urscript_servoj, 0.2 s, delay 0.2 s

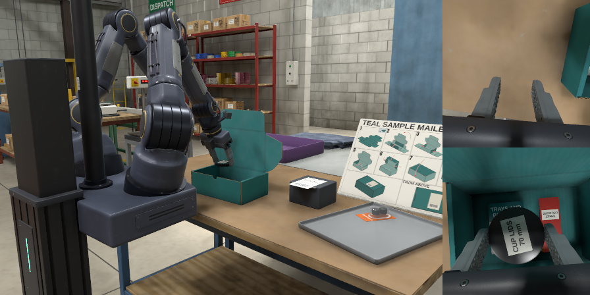R joints -60 56 -41 108 13 14 20, 483 -10 127, 41 0 -91, 1 -100 0, 68. L joints -29 34 -33 111 -4 34 3, 450 204 147, 10 0 -99, 1 -100 0, 38. Torso joints 564. Base. Camera -543 -928 443, 73 66 -19, 67 -74 -2
servoj([-1.0526, 0.9749, -0.7178, 1.8928, 0.2238, 0.2516, 0.3474]) # right
rq_move(97) # right
servoj([-0.5012, 0.5920, -0.5833, 1.9379, -0.0641, 0.5868, 0.0562]) # left
rq_move(167) # left
set_torso([0.564])
set_base([0.000, 0.000, 0.0000])

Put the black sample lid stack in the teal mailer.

servoj([-1.0782, 1.0145, -0.7152, 1.8380, 0.2385, 0.2859, 0.3798]) # right
rq_move(119) # right
servoj([-0.5002, 0.5919, -0.5827, 1.9376, -0.0636, 0.5869, 0.0554]) # left
set_base([0.000, 0.000, 0.0006])
